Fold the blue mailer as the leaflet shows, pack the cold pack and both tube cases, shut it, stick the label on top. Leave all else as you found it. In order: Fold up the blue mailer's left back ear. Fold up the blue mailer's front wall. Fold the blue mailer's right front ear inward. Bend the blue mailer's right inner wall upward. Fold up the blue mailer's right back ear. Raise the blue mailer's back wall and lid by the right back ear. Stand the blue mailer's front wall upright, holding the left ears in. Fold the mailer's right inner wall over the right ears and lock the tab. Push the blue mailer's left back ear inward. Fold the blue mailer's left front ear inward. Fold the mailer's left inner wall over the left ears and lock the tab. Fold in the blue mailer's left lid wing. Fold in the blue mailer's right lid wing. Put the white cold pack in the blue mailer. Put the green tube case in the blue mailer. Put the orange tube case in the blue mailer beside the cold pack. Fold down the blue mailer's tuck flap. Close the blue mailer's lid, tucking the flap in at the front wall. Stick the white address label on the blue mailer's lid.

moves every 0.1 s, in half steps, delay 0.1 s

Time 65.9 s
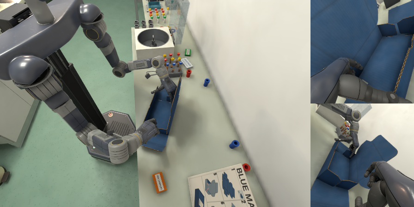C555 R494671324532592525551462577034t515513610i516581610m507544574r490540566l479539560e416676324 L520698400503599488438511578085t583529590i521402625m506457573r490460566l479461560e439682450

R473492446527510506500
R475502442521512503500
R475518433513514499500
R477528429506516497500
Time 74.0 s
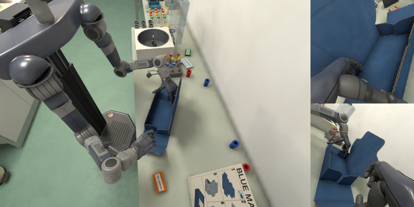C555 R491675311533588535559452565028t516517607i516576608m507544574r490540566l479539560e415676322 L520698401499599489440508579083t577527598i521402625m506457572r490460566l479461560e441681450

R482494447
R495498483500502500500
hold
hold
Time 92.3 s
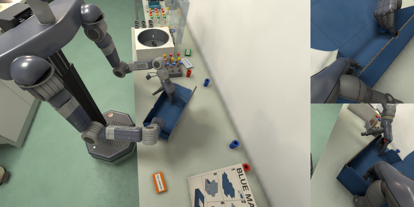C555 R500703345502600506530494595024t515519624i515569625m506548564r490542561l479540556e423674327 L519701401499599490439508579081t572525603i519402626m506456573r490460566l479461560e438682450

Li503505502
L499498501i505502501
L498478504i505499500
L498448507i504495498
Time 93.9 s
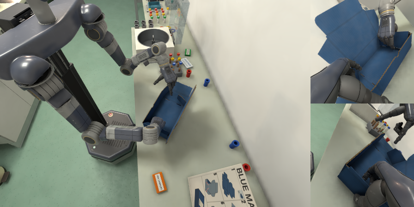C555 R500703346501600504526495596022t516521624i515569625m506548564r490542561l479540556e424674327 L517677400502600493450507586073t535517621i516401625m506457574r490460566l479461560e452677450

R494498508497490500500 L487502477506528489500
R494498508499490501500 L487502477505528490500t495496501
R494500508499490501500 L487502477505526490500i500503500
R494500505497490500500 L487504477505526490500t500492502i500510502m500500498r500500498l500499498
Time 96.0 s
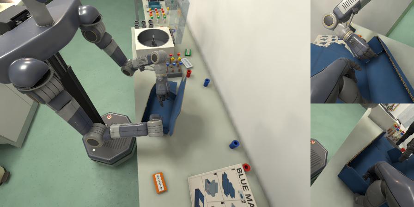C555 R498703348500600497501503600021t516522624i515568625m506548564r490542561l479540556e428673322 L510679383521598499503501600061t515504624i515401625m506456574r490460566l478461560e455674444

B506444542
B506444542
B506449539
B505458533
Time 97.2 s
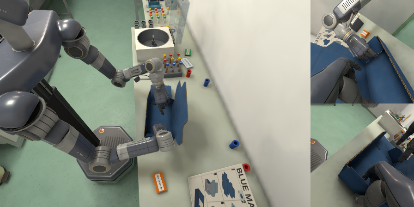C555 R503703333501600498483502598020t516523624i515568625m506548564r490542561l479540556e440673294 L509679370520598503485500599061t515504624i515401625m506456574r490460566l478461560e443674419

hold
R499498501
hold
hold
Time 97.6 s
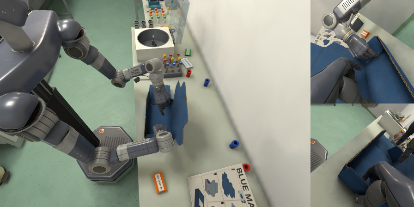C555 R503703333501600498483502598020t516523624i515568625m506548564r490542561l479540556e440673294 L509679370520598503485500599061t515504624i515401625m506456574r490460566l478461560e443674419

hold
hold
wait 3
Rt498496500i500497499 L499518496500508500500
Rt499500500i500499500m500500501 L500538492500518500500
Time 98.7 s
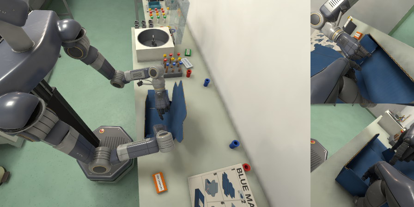C555 R503703333501600498483502598028t516516624i515572625m506548565r490542561l479540556e440673294 L510690368520598501498500600061t515504624i515401625m506456574r490460566l478461560e440675419

Rt500499500m500499503r500500502l500500502 L497540497
Rt499499500m500497506 L499536499
Rm500497506r499500502l500500502 L499522499
Rm500496509r499500502l500500502 L499508499
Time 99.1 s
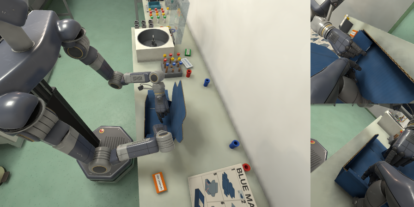C555 R503703333501600498483502598032t515514624i515577625m506545570r490542563l479540558e440673294 L509698367520598501498500600061t515504624i515401625m506456574r490460566l478461560e437677419

R497498500m500498509 L499508499
R497494500t500501500 L497516500
R499492499m500500505r500499501 L499520501
R500492500m500500502 L499520501
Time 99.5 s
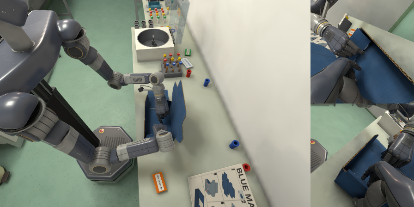C555 R503702333501600498483502598032t515514624i515578625m506543578r490542565l479540559e440672294 L509701367520598501498500600061t515504624i515401625m506456574r490460566l478461560e436678418

R499492501 L499520501
R499492501m500500499r500499501 L497520500
R497494500t500502500 L497520500
R497496500t500505500i500496500m500500496 L500520500
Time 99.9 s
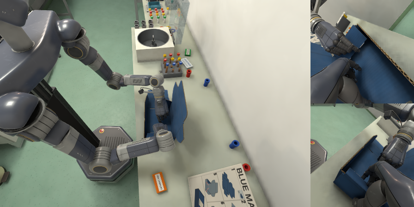C555 R503700333501600498483502599033t515513624i515578625m506543579r490540566l479540559e441672294 L509705367520598501498500600061t515504624i515401625m506456574r490460566l478461560e434678418

Rt500511499i501490499m500500496r500500498l500500498 L499524501
Rt501517498i502483498m500500496r500500497 L499530501500500500500t499499500
Rt502517497i502483497m500499497l501500497 L500532503
Rt502515498i501490498m500500497r500500497
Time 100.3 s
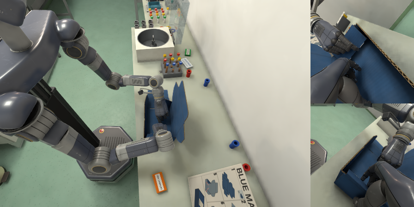C555 R503700333501600498483502599026t514516624i516570625m506543574r490540564l478540558e441672294 L509706367522598500498500600062t515506624i514402625m506456574r490460566l478461560e434678418

Rt502511499i500498500m500500497r500500497l501501498
Rt502507500i500501501m500500497l500500498
R501498504t502508499m500500497r500500497l500500498 Lt500497501
R501492499507502502500i500499500m500500497r500501497l500500498 Lt501497501i502498500
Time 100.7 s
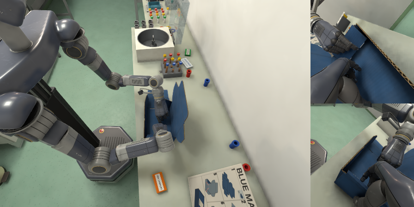C555 R503700332501600498483502599025t514516625i516570625m506543570r490540560l479540555e441672294 L509706367522598500498501600062t514507624i514402625m506456574r490460566l478461560e434678418

R503486495514506504500t502507499i500501500m500500497r500501498 Lt501496501
R503482492520510504500t501504500m500501498r500502499l500501499 Lt501496501
R505482490522512504500i500501500r500501501l500500501
R506482492524514503500t500501500m500501501r500500502
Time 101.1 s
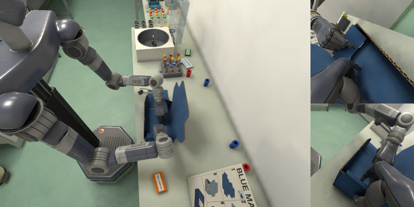C555 R503696331499599512490487599024t516519624i515573625m506544567r490542559l478541553e439673293 L509705367522598500498500600062t515506624i515402626m506456574r490460566l478461560e434678418

R506484492525516501500t500503500i500497500m500500502r500500503l501499502 Lt501496501
R505488490528514502500m500500502
R505494490530512500500i500496499l501500501
R505498490530512500500t500503500m500500501r500500501l500500501
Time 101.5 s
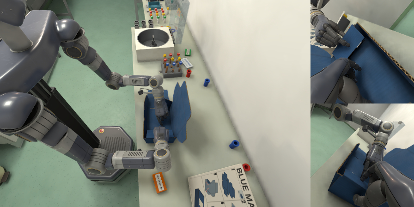C555 R504693330501594533500467594023t516520625i515572625m506544569r490541561l479540555e436675293 L509705367522598500498500600062t515506624i515402626m506456574r490460566l478461560e434678418

R503500492531510499500i500498500m500500501 Li502498500
R503504492533506500500m500500502r500499501l500500501 Lt501496501
R503506492533504500500t499501499i500499500r500499501l500500501
R503510492533502498500m500500502r500500502
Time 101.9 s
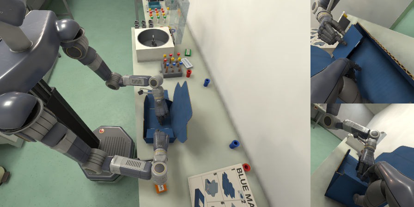C555 R504693329503583555505445583021t516521624i515572626m506544571r490541563l478540556e433676293 L509705367522598500498500600062t515505624i515402626m506456574r490460566l478461560e434678418

R502512493530500497500t499500500l500500501 Lt501495501
R502510496518500500500i500498500r500500501l501500501 Lt500495501i500502500
Rm500500501 Lt500492501i500507501m500500498r500500498l500500498
Rr500500501 Lt500487502i500512502m500500497r500500497l501500497
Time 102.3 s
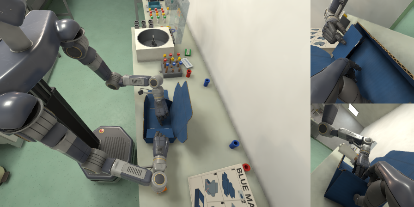C555 R504694328504574567505433574023t515521624i515574626m506544572r490541564l479540558e432677294 L509706367522598500498500600062t515506624i514402625m506456574r490460566l478461559e434678418

Rl500500501 Lt501488502i501511502m500500497
Lt501490502i501508502m500500497r500500497l501499497
R501510501 Li501507501m500500497r500500497
R501516501m500500501 L501532504i501508501m500500497l500500498
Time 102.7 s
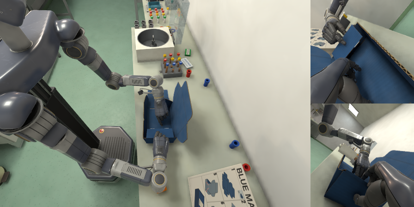C555 R504694328504574567504433574023t515521624i515574626m506544572r490541565l479540558e432677294 L509706367522598500498500600062t514506624i514402626m506456571r490460562l479460556e434678418

R503520503 Lt501487502i501510502m500500497r500500497l500500498
R503522503 Lm500500497l500500498
R503520503 Lt501488502i502509502m500500497r500499497l500499498
Rt500499500i500498499m500499502r500499501l500499501 Li502510502m500500497l500499498
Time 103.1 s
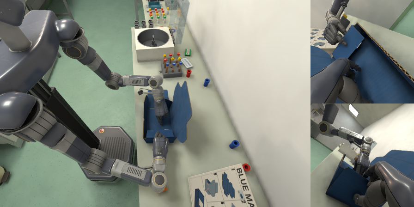C555 R504695328505574567504432574024t515521624i515576626m506545573r490541565l479540559e433676294 L509706367522597500498500600062t514506624i513402626m506456566r490460559l479460553e434678418

Lt501485502i502513502m500500497
Ri500496499 Lm500499498r499499499
Lm500499498r499499499l500499499
Ri500495500m500498502 L503522503t502477502i502520502m500499500r499498499
Ri501494500 L500498500501496504500t502464500i503533500m500500501r500499500
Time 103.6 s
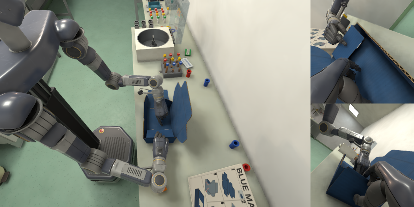C555 R504695328506574567504432574025t515520624i515577625m506545573r490540566l478539559e432677294 L509706367522598500498500600062t514506624i513402626m506455563r490458557l478458551e434678418

Ri501493499 L499470499500494503500t503461498i504538499m500500501r500499500
Rm500497502 L496446501500492500500t503472496i503528496
Ri500492499 L493426507500488500500t502483493i502516493m500500499r500499499
Ri500491499 L491420516500482500500t499529500i498472499m500501504r500501504l501502504
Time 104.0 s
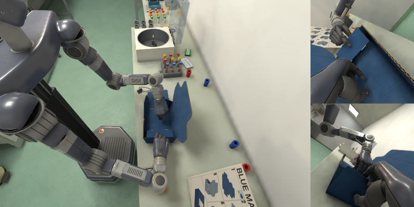C555 R504695328505574568504432573024t515520624i515576625m506543574r490540566l478539559e432677294 L508697367521598502492500600002t516465623i517441624m506455564r490457557l478458551e436678418

L492422524499478501500t499529497i498475489m500502511r500503510l501503509
Ri500491499m500499502 L494436524496480501500t500520490i499483485m500501510
Ri500491499 L501456528493480498500t500500483i500501485
L508478536485476495500t500496489i500501494l500500501
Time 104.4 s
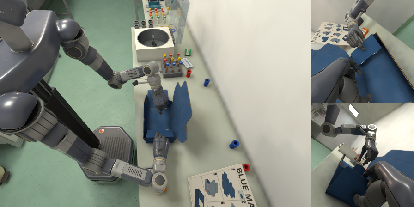C555 R504695328505574568504432573024t515520624i515576626m506543574r490540566l478539559e432677294 L507681372521598503477502597032t516487616i516422611m506457573r490460566l479461559e437677419

Ri500490499 L511496539479476495500t499497493i500501498
L509504525487486498500t500494498i501506498m500500499r500499499l500500499
Lt500500499i500501500m500500501r500499500l501500500
Ri501490498 Lt500500499
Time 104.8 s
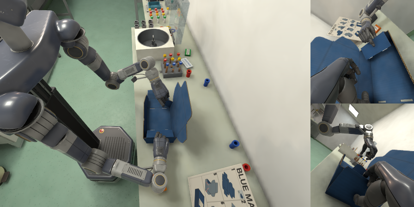C555 R504695328505574568504432573023t515520624i515575626m506542574r490540566l478539559e432677294 L509680378523597495465513593025t516481607i517426607m506456574r490460566l479461559e432679419

Ri501489498m500500503 Lm500500501
R500500500500500500500 L500500500
hold
hold
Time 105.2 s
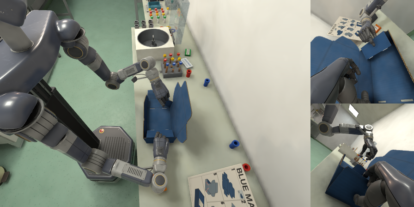C555 R505695328506573568503432573023t515520624i515574626m506542574r490540566l478539559e432677294 L509680378523597496465513593027t516482606i516424608m506456575r490459566l479461560e432679419

Rm500501502
hold
R497508503499500501500m499502501 L500502506496496498500
R497516505497500503500 L506506522489486497500
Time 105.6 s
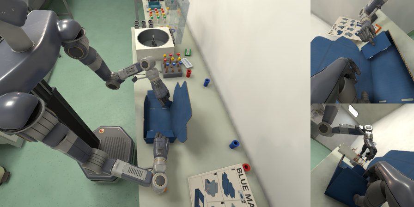C555 R505695328505573568504432573022t515520624i515573625m506542575r490540566l478539559e432677294 L509680378524597495465513593027t516482606i516424608m506456575r490459566l479461560e431679419

R498520507 L511508533482480495500
R497520505496498504500i500491498m500501502 L511508536479478495500
L514510536478478493500
L515512535478478493500
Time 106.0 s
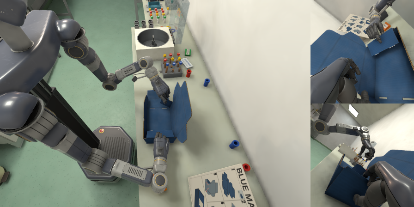C555 R505695328505574567504432574024t515520624i515574625m506545574r490540566l478539559e433676293 L511682384529595486452527584027t516482606i516424608m506456575r490459566l479461560e423682419

Rm500499502 L515512538478476493500
L515512538478476493500
Rm500498502 L513512539478476496500
Ri501489498 L512512538476476494500
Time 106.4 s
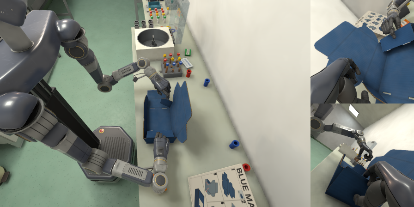C555 R505695328505574567504432574024t515520624i515574625m506545574r490540566l478539559e433676293 L515684392537590476440543568027t516482606i516424608m506456575r490459566l479461560e415684417

L511516536478476493500
L507524529482480495500
Rm500498503 L503532521489486497500
Ri501489499 L495540510493492498500
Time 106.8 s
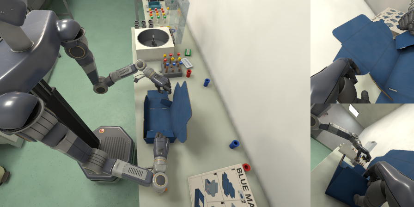C555 R505695328505574567503432574024t515520624i515574625m506544574r490540566l478539559e433676293 L517688399545584469432554550027t516482606i516424608m506456575r490459566l479461560e408685414

Rm501498503 L487548501
L485556498
L482546489
R498520507m500498501 L478522469
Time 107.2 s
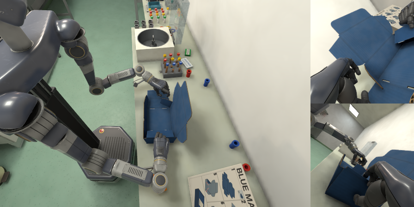C555 R505695328505574567503432574023t515520624i515574626m507543575r490540566l478539559e433676293 L515699399546583468432556547027t516482606i516424608m506456575r490459566l479461560e401685412

L477502453
L483496448
R497520505498500504500i501490498 L492498446
Rm499499501 L503502446
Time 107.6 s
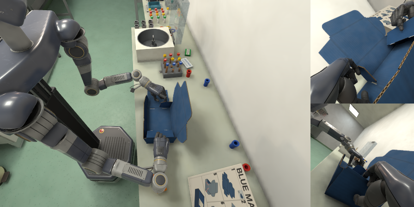C555 R505695328505574567503432574022t515520624i515573626m507543574r490540566l478539559e433676293 L510700389546583468432556547027t516482606i516424608m506456575r490459566l479461560e396684411

L517502450
L529504455i500499499
L533508462
Ri500491498m500500502 L533508474i500499500
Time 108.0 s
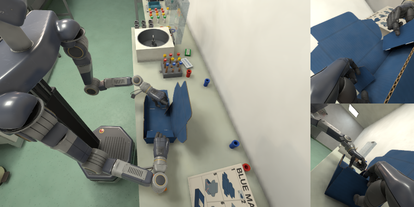C555 R505695328505573568504432573022t515520624i515573625m506543574r490540566l478539559e433676294 L515701379546583468432556547027t516482606i516424607m506456575r490459566l479461560e401685413

L526506485
L513502494
L496498504
L475492523
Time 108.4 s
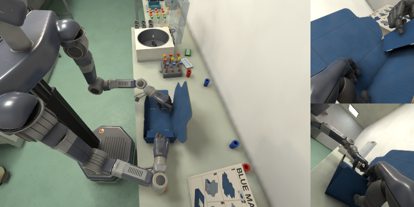C555 R505695328505573568504432573023t515520624i515574625m506543574r490540566l478539559e433676293 L519701376546583468432556547027t516482606i516424607m506456575r490459566l479461560e403685414

L461482537
L462474545
L475466547
Ri501490498m500499501 L489458545500500500500
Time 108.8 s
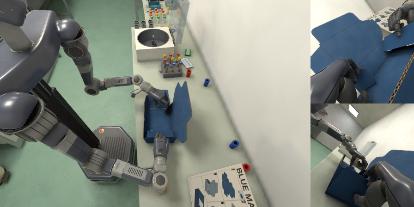C555 R505695328505573568504432573023t515520624i515574625m506544574r490540566l478539559e433676293 L512697384546583468432556547027t516482606i516423607m506456575r490459566l479461560e397684412

L499454541
L505454530501500501500
Rm500498502 L510460518501500504500
L508472506504502510500
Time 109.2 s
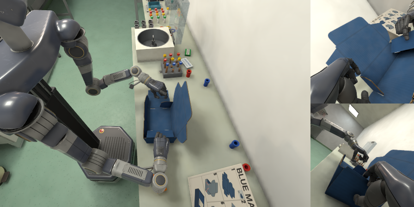C555 R505695328505573568504432573023t515520624i515573625m506544574r490540566l478539559e433676293 L512687392546583469431555547027t516482606i516423607m506456575r490459566l479461560e402685412

L507482499508502515500
L505486493510502520500
Ri501491499 L503490489513502526500
L504496486514504531500
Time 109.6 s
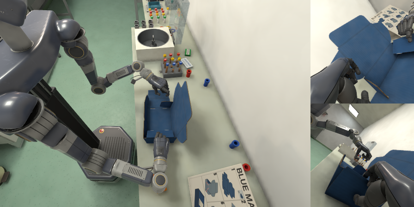C555 R505695328505573568504432573023t515520624i515573625m506543574r490540566l478539559e433676293 L513683392534590473426543551027t516482606i516423607m506456575r490459566l479461560e412684415

L502500485515504532500
L502502485515502529500
L501502486514502528500
L502502487513504526500
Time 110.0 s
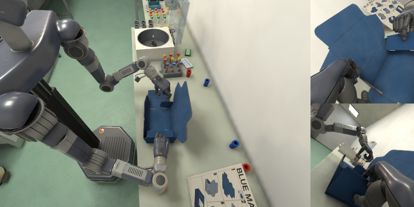C555 R505695328505573568504432573023t515520624i515573625m506543574r490540566l478539559e433676294 L512684389512598483420519556027t516482606i516423607m506456575r490459566l479461560e426681418

L501502489510504523500
L500500494
hold
Rm501499501
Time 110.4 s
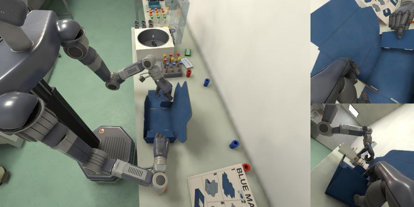C555 R505695328505573568504432573023t515520624i515573625m506543574r490540566l478539559e433676294 L512684387498599489419505558027t516482606i516423607m506456575r490459566l479461560e432679418

hold
Lt506503508i504505503
Lt505509508
Lt504514507i503506503
Lt503517504i501506502
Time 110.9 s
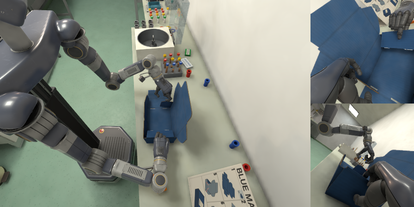C555 R505695328505573568504432573023t515520624i515574625m507543574r490540566l478539559e433676294 L512684387498599489419505559033t521490614i520428611m506456575r490459566l479461560e432679418

Rm499499502 Lt504517503i501506502
Lt503516502i500503503
Lt503513501i500500503
Ri501491498 Lt503511501i500498503
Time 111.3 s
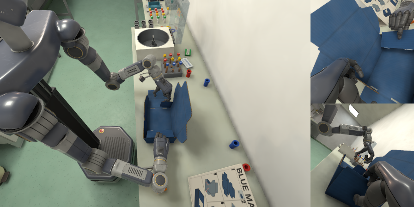C555 R505695328505573568504432573023t515520624i515574626m506543574r490540566l478539559e433676294 L512684387499599489419505559051t525510617i520433614m506456575r490459566l479461560e432679418

Rm500499501 Lt503509500i500497503
Lt503508500i500497503
Lt503508499i500496503
Lt503507498i500496502
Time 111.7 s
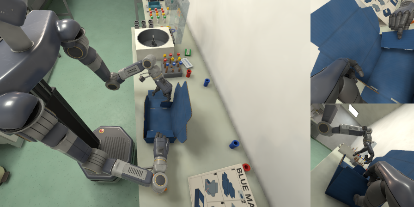C555 R505695328505573568504432573023t515520624i515574625m506543574r490540566l478539559e433676294 L512684387499599489419505559064t529521618i520429618m506456575r490459566l479461560e432679418

Lt503507497i500496502
L500502500t504507497i500496502
L501508499t504506497i500497502
L503514497t507505496i500497502
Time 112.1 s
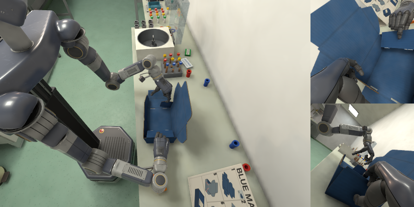C555 R505695328505573568504432573023t515520624i515574625m506543574r490540566l478539559e433676294 L512685387499599489419505558074t533529615i520424621m506456575r490459566l479461560e431679418

L503514497t512504495i500497502
L503514500t512502496i500496502
Ri501491499m500498502 L503516500t511500497i500496502
L504514499t514500495i500496501
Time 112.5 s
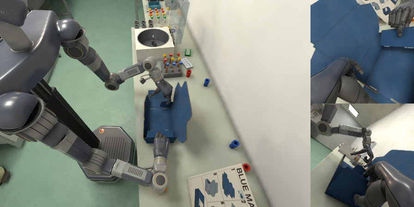C555 R505695328505573568504432573023t515520624i515574625m506543574r490540566l478539559e433676294 L513688387498599489419505559080t547532610i520419623m506456575r490459566l479461560e430680418

L503514497500502500500t514499495i500496501
L503514497t512499495i500495501
L503514497t512499494
L501512499t510499495i500496501
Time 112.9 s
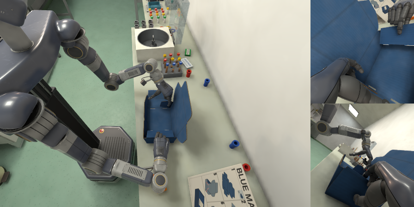C555 R505695328505573568504432573023t515520624i515574625m506543574r490540566l478539559e433676294 L514691386498599489420505559082t561532604i520414625m506456575r490459566l479461560e430680418

Lt508499496i500496501
Rm500499501 Lt508498496i500496501
Lt509498495i500495500
Lt509498495i501495500
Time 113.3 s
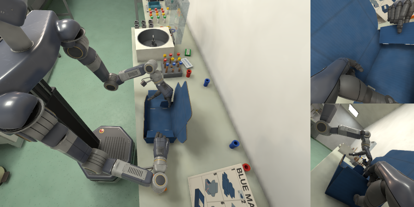C555 R505695328505573568504432573023t515520624i515574625m506543574r490540566l478539559e433676294 L514692386498599489420505559082t574529598i520408626m506456575r490459566l479461560e429680418

Ri500491498 L500492500t503499499
L496470501t503499498
L490456506502500496500i500498500
L482462519503500492500i500498500
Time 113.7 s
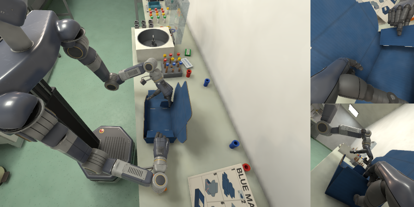C555 R505695328505573568504432573023t515520624i515574625m506543574r490540566l478539559e433676294 L513686387500599489420506559083t580528595i521404626m506456575r490459566l479461560e431680418

L474476531502500487500i500498500
L469488541502500485500
Ri501491499 L472494538504500486500
L486498520502500493500
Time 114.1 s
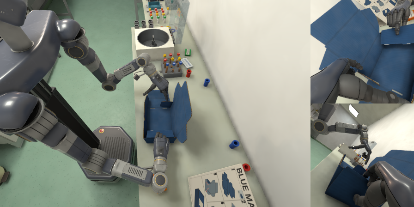C555 R505695328505573568504432573023t515520624i515573625m506543574r490540566l478539559e433676294 L508683394509599491420513559084t581528594i521402626m506456575r490459566l479461560e425682418

L497500505
L500500500500500500500
hold
Li500498500m500503500
Lm500499505
Li500497499m499499505
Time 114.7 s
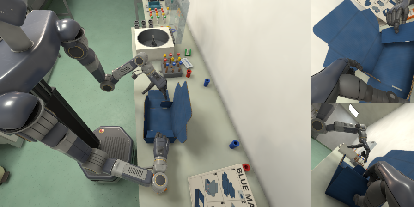C555 R505695328505573568504432573023t515520624i515574625m506543574r490540566l478539559e433676293 L507682395511599492421514559084t581528594i521401626m506457575r490459566l479461560e422682418

Li500496499m499498505
Li500497499m499498505
Li500499500m500498505
Li500499500m500498505
